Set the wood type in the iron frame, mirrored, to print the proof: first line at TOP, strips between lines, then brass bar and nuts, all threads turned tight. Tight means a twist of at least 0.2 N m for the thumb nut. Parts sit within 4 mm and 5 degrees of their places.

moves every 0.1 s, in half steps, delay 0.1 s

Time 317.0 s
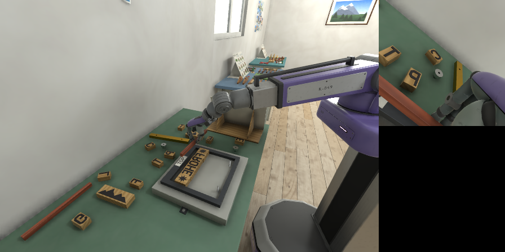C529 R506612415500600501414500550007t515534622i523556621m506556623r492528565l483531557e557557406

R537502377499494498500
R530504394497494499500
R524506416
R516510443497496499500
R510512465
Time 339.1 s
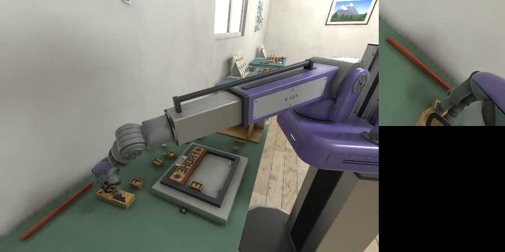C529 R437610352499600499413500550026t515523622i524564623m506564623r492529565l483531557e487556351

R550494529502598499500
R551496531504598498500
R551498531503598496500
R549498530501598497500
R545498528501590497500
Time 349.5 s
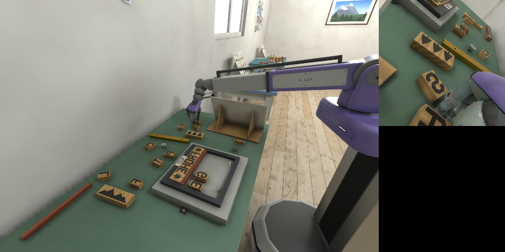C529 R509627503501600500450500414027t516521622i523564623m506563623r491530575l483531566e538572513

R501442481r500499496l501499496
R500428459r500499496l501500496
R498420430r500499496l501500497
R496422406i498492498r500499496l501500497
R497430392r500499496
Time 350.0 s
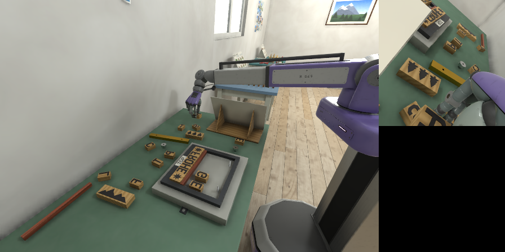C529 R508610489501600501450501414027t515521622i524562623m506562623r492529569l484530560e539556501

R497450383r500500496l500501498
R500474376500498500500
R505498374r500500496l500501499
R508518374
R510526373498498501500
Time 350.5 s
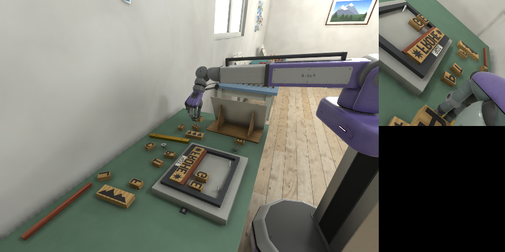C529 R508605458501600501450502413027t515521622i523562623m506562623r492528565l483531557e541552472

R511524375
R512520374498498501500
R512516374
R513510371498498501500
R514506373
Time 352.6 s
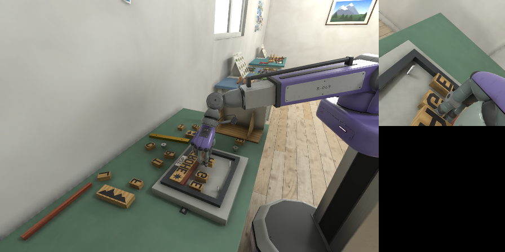C529 R515614388500600500453500412027t514521622i523562623m506563623r492529564l483531556e549558414

hold
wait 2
R500516500499500498500
R499534498
R498538501
R501530502
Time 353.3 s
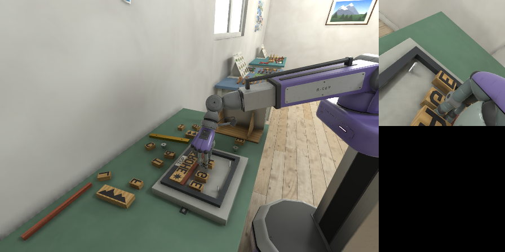C529 R514618388501600500453501412027t514521622i523562623m506563623r492529564l483531556e548563414

R503518501
R503508501
hold
hold
R501498502t501515497i500495499m500491497
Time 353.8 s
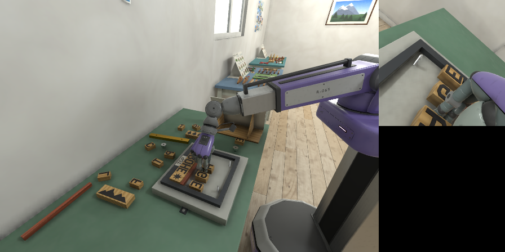C529 R514622388501600500453500412027t514521622i523562623m506563623r492529564l483531556e548565414

Rt500505499i500498500m500497499r500500499
R502496503t500499500i500501500m500501500r500499500
R505496504r499500500
R504498507i500501500m500501500r500500499
R502498508t500500499i500501500m500501500r500501500
R505498509t500497500i500503500m500503500
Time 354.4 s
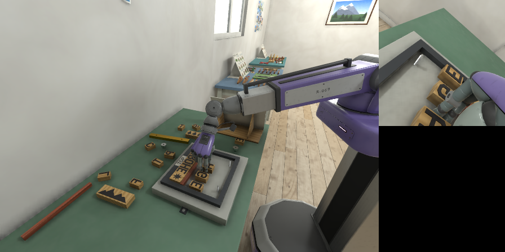C529 R515622389501600500453501412031t514519622i523564623m506564624r492529565l483531557e548565415

R507496508t500494500i500509500m500508499r500500503l500500503
R507488508t501492500i500512500m500513499r500499505l500500505
R502476508500502500500t501492500i500515499m500514499r500499506l499501510
R491462509500510500500t500491500i500514500m500513500r499502509l500500506
R478456510500522500500t500490500i500513500m501512500r499503506
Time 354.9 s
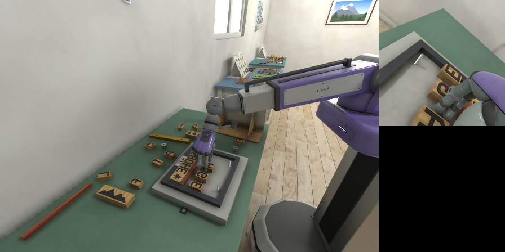C529 R515619391501600500452501412054t515510622i523578623m506579623r492528571l482531564e549562416

R448466517500548500500t500493500r499502505l500500505
R420480524500572500500t500497500r500501503l500501505
R404492528500586500500t500501500m500502500
R398498531501592502500t500502500
R395498533502594503500t500503500
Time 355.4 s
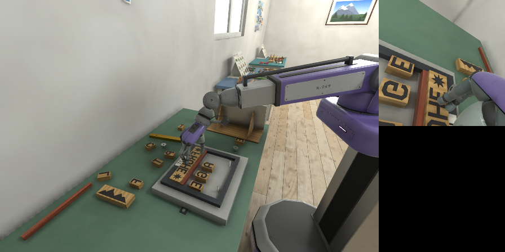C529 R497613396503600499413502450071t515503622i523589623m507589623r491531578l482532569e542558412

R394498531502596503500t500503500l500501501
R396498531504594503500
R399498529504590503500
R412502526505580504500l500500501
R433508519505562504500
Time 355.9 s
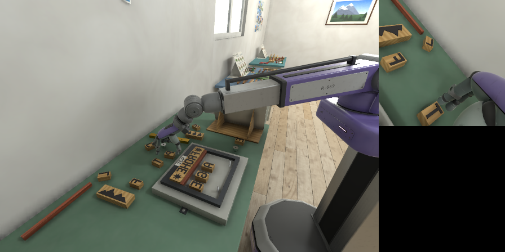C529 R473613403502600498403502523068t515506622i523589623m506589623r491531579l482533570e525558403

R458516514504542503500
R475522509503524501500
R491516505501510502500
hold
hold
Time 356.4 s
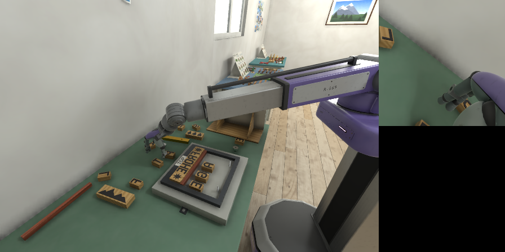C529 R462617406500600500416500554068t515506622i523589623m506589623r491531579l482532570e512563397

R501496502500500500500
hold
R504506503t500503500i500499500m500497500
R505522504500502500500t500504500i500497500m500495500
R505534504502504499500t500504500i500496500m500495500
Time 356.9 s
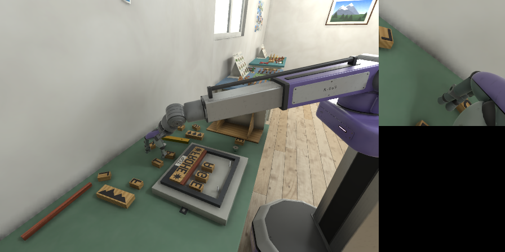C529 R462618406500600500416500555065t515508622i523588623m506588623r491531579l482532570e512564397

R504536503t500503500i500495500m500495500
R504532503500502500500t500502500i500495500m500495500
R502526503t500502500i500495500m500495500
R502520503t500502500i500495500m500495500
R503514501t500503500i500495500m500495500
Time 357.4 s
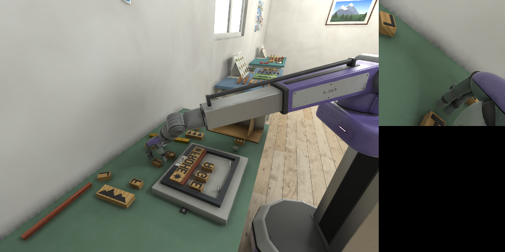C529 R462627407501600500417500556053t515512622i523581623m506580623r491531579l482532570e511571397

R503508501t500503500i500495500m500495500
Rt500504500i500495500m500495500
R501500502t500504500i500495500m500495500
Rt500504500i500495500m500495500
Rt500499500i500495500m500499500
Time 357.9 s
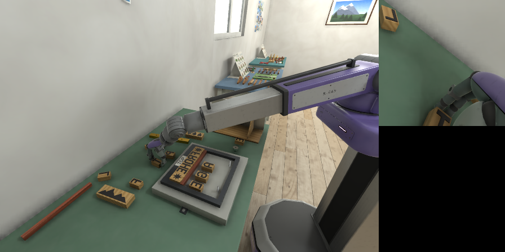C529 R462629407501600500417500556042t515515622i523573623m506573623r491531579l482532570e511573396

Rt500504499i500498500m500497499r500500499
Rt501512498i500496499m500494498r500499496l501500498
R503494501t502520496i499493499m500491497l501499496
R503482501t501520496i499492498r500499496l502499496
R505464502t501520496i499490499m499489497r500499496l502499496
R518444499r500499496l502500496
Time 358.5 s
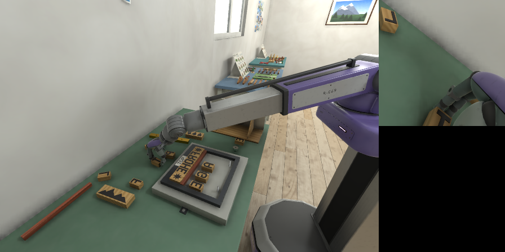C529 R462626407500600500417500556040t515517622i523572623m506572623r492530575l483531566e512570396

R535430497500498500500r500499496l501499496
R570428486500496500500i499490498r500499496l501499496
R604440481500494500500m500490497r500499496l500499496
R626464476500492500500
R636484473499492498500r500499496
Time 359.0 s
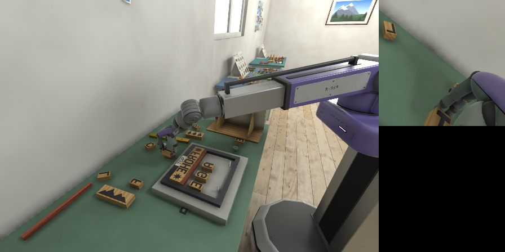C529 R482611403500600501415500553040t515517622i523571623m506571623r492529569l484530559e532557394

R638498472499492498500r500499496l500501498
R636500473499492498500
R618504478499494498500
R595506482499494498500r500500497
R567512488
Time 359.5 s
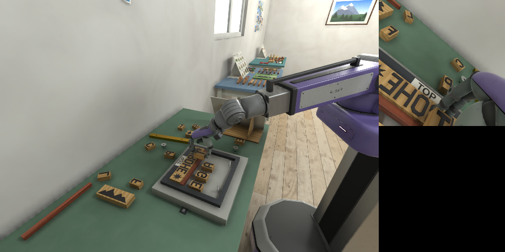C529 R513611396500600500412500548040t515517622i523571623m506571623r492528566l483531557e564556391

R542514493
R521510497
hold
hold
hold
R508502514499498498500
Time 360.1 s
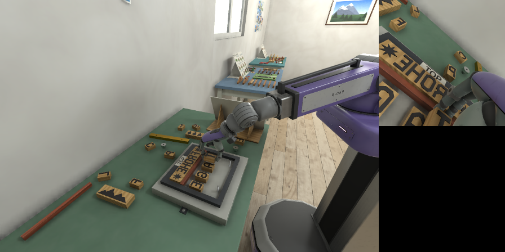C529 R519614395501600500412500547040t515517622i523571623m506571623r492528565l483531557e569558391

R513508523
R511518519499498498500
R505528509
R501530502
R499526498
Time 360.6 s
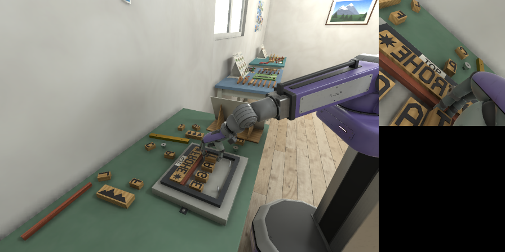C529 R520617398502600500411502546040t515517622i523571623m506571623r492528565l483531557e570560394

R491514484
R485504469
R480500461
R479498459
R479498459
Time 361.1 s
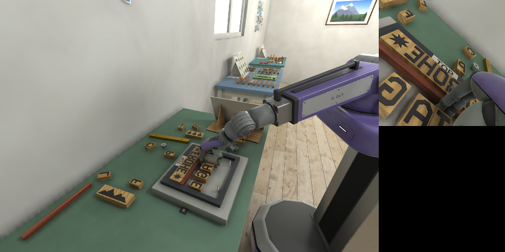C529 R517621391502600500411502546040t515517622i523571623m506571623r492528565l483531557e566564387

R481498462
R486500476
hold
R500500500
R503500501
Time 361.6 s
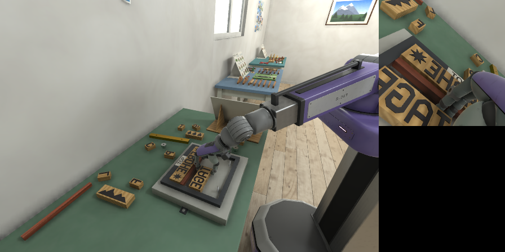C529 R513622385502600500411502546040t515517622i523571623m506571623r492528565l483531557e562564382

R502500499
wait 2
R501498502t501510498i500495499m500495498
Rt501500500i501500500m501500500r500500499
Rt500499500i500501500m500501500r500500499
Rr499500500
R503498501t500499500i499501500m499501500r499500500
R504496500i500501500m500501500r500500499
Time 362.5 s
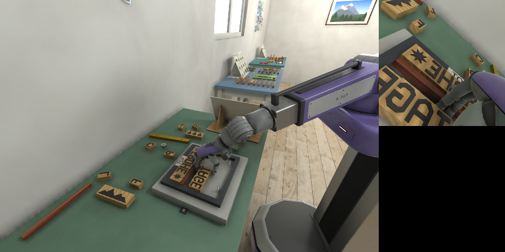C529 R514622384502600500411502546043t515515622i524573623m506573623r492528565l483531557e562564382

R504496500t500495500i500505500m500505500r501500500l500500501
R504496500t500493500i500510500m500510500r500502505l500500502
R505488502t500491500i500512500m500513500r500501506l499500509
R505478504t500493500i500511500m500511500r499503510l500500506
R500466516500506500500t500497500l500501509
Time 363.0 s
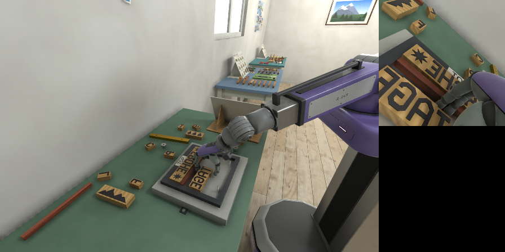C529 R514620384502600500411502546063t515506622i523584623m506585623r492529570l483531562e564562382

R493462533500514500500t500501500l500501506
R482468567500528500500r500501503l499501506
R475478599501540502500l500501502
R469488618501548502500l500501502
R469494625501552502500
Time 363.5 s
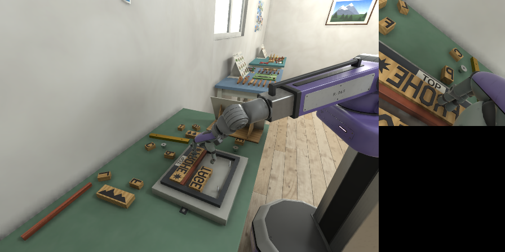C529 R511613397501600499421502561068t515506622i523589623m506589623r492531578l482532569e559558389

R466498629503552501500
R466498629503554501500
R466500629502554499500l500500501
R466500629503554501500
R466498629503552501500
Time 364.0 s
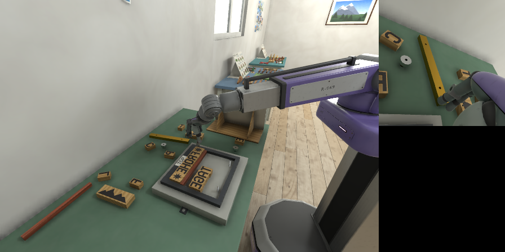C529 R501613432501600499461502592068t515506622i523589623m506589623r492531578l482532570e538558411

R466498629503552501500
R467498630503552501500
R468498628503552501500
R468500628503554501500
R468504623503552501500
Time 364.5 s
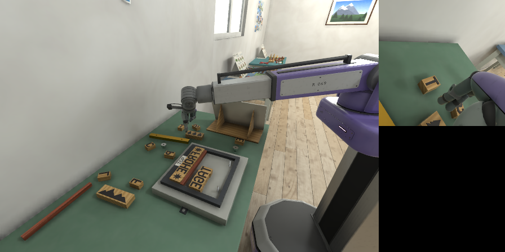C529 R493612465500600499507501600068t515506622i523589623m506589623r492531578l482532570e517558436

R473506604502542499500
R480510584500534500500
R487514555501522502500
R492516534503514501500
R499510514
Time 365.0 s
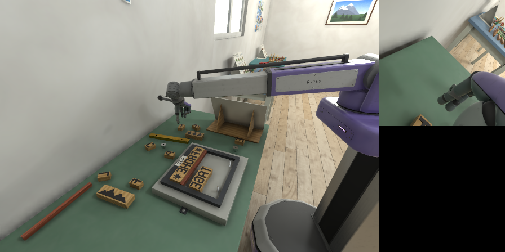C529 R487615486500600499537501593068t515506622i523589623m506589623r492531578l482532570e504561453

R500504504500502500500
hold
hold
R503498501
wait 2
R503498498
hold
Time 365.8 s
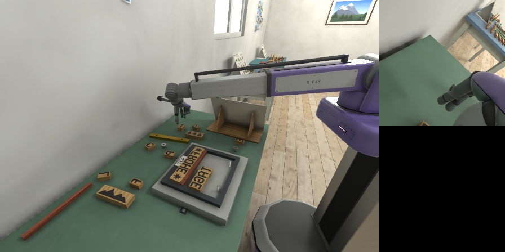C529 R486617488500600500539500592068t515506622i523589623m506589623r492531578l482532570e503563454

hold
hold
R504514500500502500500t500504500i500498500m500497500
R507530501500506500500t500505500i500497500m500495500
R507538501i500496500
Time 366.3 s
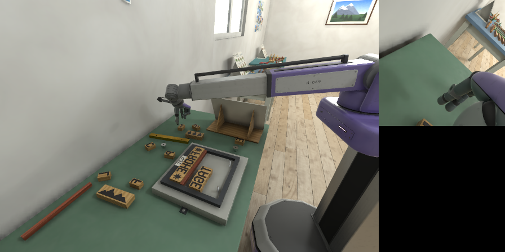C529 R487620488500600500541500591063t515509622i523587623m506587623r492531578l482532570e503565454

R507536501500504500500t500503500i500495500m500495500
R504530500i500495500m500495500
R503524501t500502500i500495500m500495500
R503516501t500502500i500495500m500494500
R503512501t500503500i500495500m500494500
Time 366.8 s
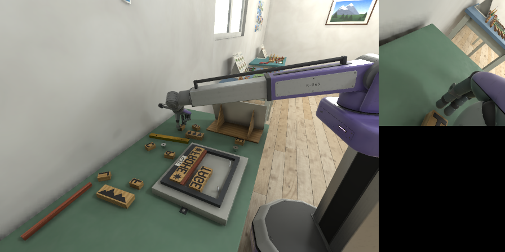C529 R487628488500600500542500591052t515513622i523580623m506579623r492531578l482532570e503572454

R502506499t500503500i500495500m500494500
R502502499t500504500i500495500m500494500
R503500501t500504500i500495500m500494500
Rt500499500i500495500m500499500
Ri500495500
Rt500502499i500499500m500497499
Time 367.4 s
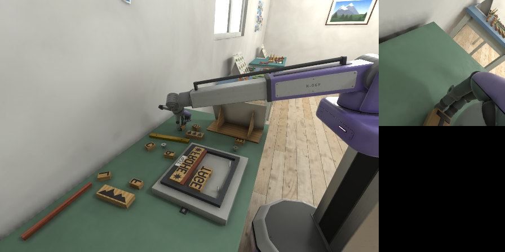C529 R488629488500600500542500591043t515514622i523572623m506573624r492531578l482532570e503573454

Rt501511498i500497499m500493498r500499498l500500499
R502490499t501518496i499494499m500490497r500499496l501499496
R502478499t501521496i499491499m500489497l502499496
R504460495500498500500i499491499r500499496l502500496
R505444488500494500500i499490498m499488496r500499496l502500496
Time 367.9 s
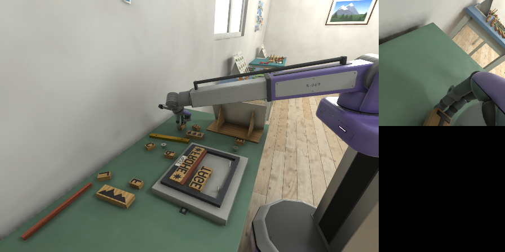C529 R488627487500600500542500591040t515516622i523572623m507571623r492530575l483531567e503570454

R511434466500484500500r500499496l501499496
R521432436500472500500i499491498r500499496l501499496
R530444410501458502500m500489497r500499496l500499496
R535466394500450500500
R537486386500446500500r500499496l500500498
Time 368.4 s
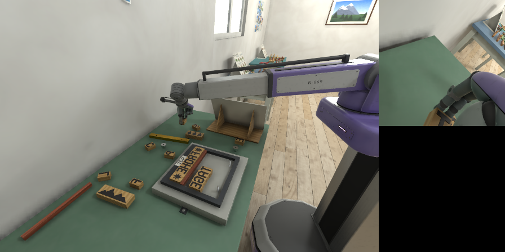C529 R492612472500600501519499598040t515516622i523571623m506571623r492529570l484530560e517558437

R537494381500446500500r500499496l500501498
R539498380498446501500
R539498380498446501500r500500496l500501498
R539500380498446501500
R538500383499446498500
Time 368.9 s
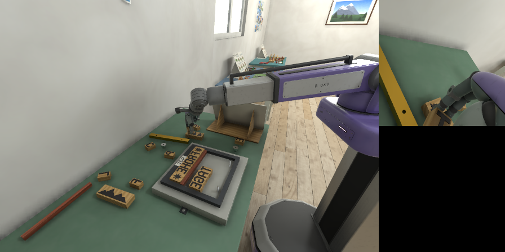C529 R501611441500600501471499596040t515516622i523571623m506571623r492528566l483531557e540557413

R538500383497444499500
R538498383497444499500r500501498
R537498381498444501500
R536500384498446501500
R532504397497452499500
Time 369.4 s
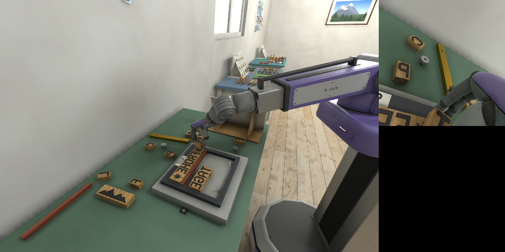C529 R511611410499600501429499570040t515516622i523571623m506571623r492529564l483531556e560556395

R527506416497462499500
R519508439497472499500
R513512458497480499500
R506512478497488499500
R503506494
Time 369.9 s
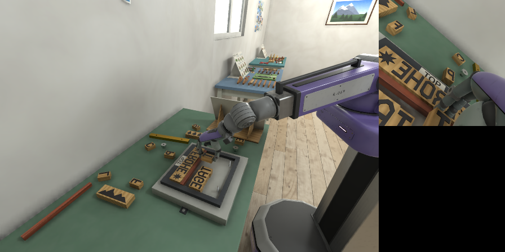C529 R516613392500600501412499547040t515516622i523571623m506571623r492529564l483531556e567558388

hold
R501498502
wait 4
R499498503
hold
hold
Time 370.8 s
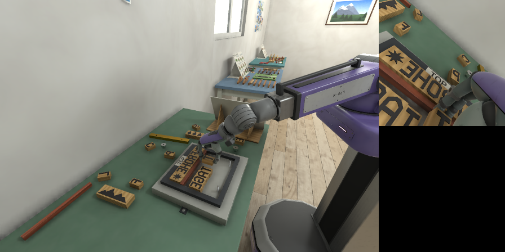C529 R516614392500600500411500547040t515516622i523571623m506571623r492529564l483531556e567558388

hold
R505516502
R507532501502498499500
R506536499
R503528501500500500500
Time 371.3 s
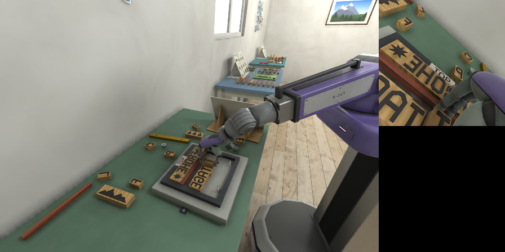C529 R517618392500600501411500546040t515516622i523571623m506571623r492529564l483531556e567561388

R499518498
R498506497
R498502497
hold
R500500500
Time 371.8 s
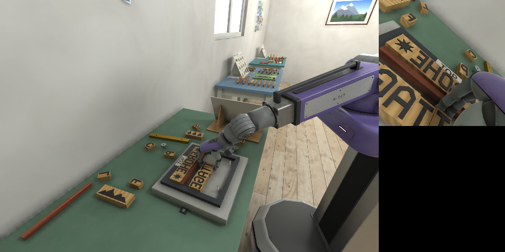C529 R517622391500600501411500546040t515516622i523571623m506571623r492529564l483531556e566565387

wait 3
R503498501t501510498i500496499m500494498
Rt500499500i500499500m500499500r500500501
Ri500501500m500501500r500499500
R501498502r500500499
Rt500499500i500501500m500501500r500500499
R504498500i500502500m500501500r500501500
R506496499t500495499i500506500m500506499r500500501l500500502
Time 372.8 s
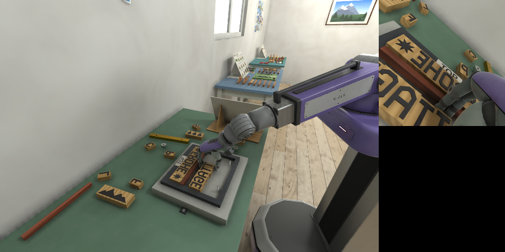C529 R517622391500600501411500546045t515514622i523573623m507573624r493529564l483531556e567565387

R506494499t500494499i500509500m500512499r499501506l500500506
R505488502t500492499i500512500m500513499l500500509
R505478504t500493500i500509500m500511500l499501510
R500466516500502500500t500497501i500507500r500501503l499501505
R497460536500504500500t500500501r500501503l500501504
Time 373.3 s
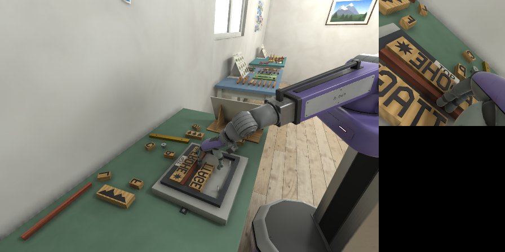C529 R518617391500600501412500547068t515504622i524587623m507588623r492530572l482532565e567561387

R492468573500510500500t500502500r500501503
R490480606500514500500r499501503l500501502
R488490626500516500500r499501503l500501502
R487496633500516500500
R488498635501518502500r500500502
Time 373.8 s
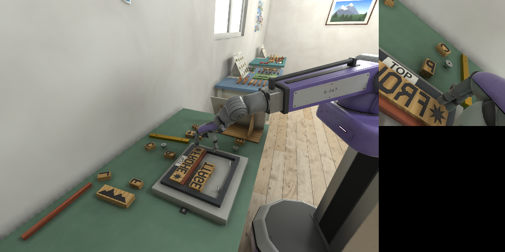C529 R515613417501600500417501556068t515506622i524589623m507589623r491532577l481533568e564557406

R488498635501518502500l501500501
R487498633501518502500
R486500636501518502500
R486500636503518501500l500500501
R486498636503518501500
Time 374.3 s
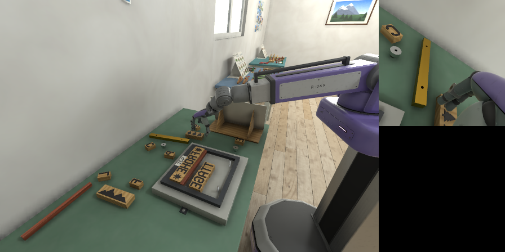C529 R511613448500600499426501567068t515506622i524589623m507589623r491531578l482533569e559557426

R486500636502518499500
R488502630502518499500
R489506612501516502500
R492512589501512502500
R495518560503508501500
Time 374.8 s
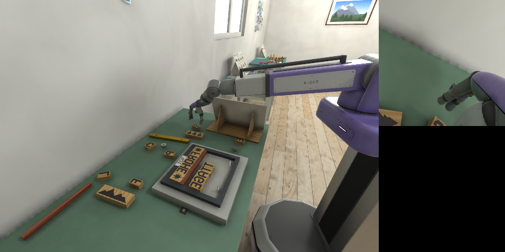C529 R508614480500600499437501577068t515506622i524589623m507589623r491531578l482532570e552558451

R497518536
R500512516
hold
hold
R500498500500502500500
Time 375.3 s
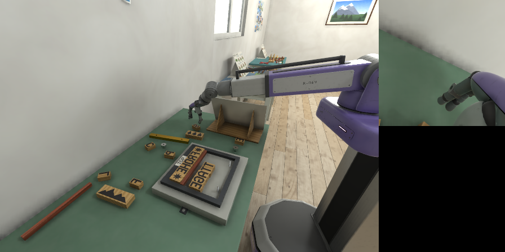C529 R507617487500600500439500579068t515506622i524589623m507589623r491531578l482532570e550562458

hold
hold
R503514501507500492500t500502500i500496500m500497500l501500501
R503530501515500482500t500504500i500494500m500495500
R503538501518500479500
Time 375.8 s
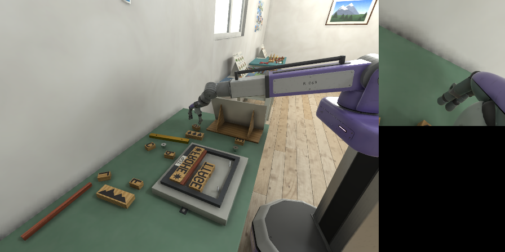C529 R507620487506600505439500579063t515508622i523585623m507587623r491531578l482532570e547564456

R503536501517500477500t500503500i500495500m500495500l500500501
R503530501513500482500t500503500i500494500m500495500
R503526501508500489500i500494500m500495500
R503520501504500495500t500503500i500495500m500495500
R502512499t500503500i500495500m500495500
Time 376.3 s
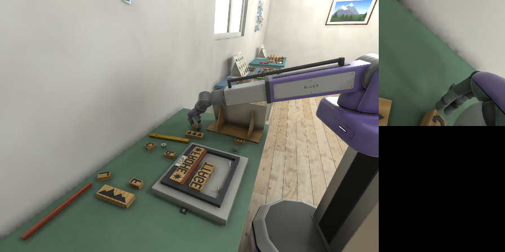C529 R508628488519597515439500580051t515513622i523577623m507579623r491531578l482532570e541572453

R502506499t500504500i500495500m500495500
Rt500504500i500495500m500495500
R501500502t500504500i500495500m500495500
Rt500499500i500501500m500495500
Ri500501500m500495500
